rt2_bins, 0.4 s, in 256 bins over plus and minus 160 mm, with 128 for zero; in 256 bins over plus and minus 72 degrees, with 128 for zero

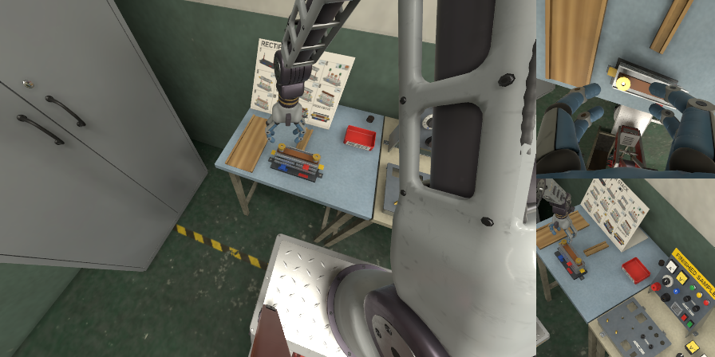R 641 297 988, 0 0 -100, 32 -95 0, 65, tips 18 -42 144, 18 40 141, -18 43 145, -18 -42 142. Camera 187 210 1502, 46 15 -88, 31 -95 0

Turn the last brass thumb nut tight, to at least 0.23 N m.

0 116 94 189 128 128 128 116 128 128 127 128 128 128 128 127 127 128 128 128
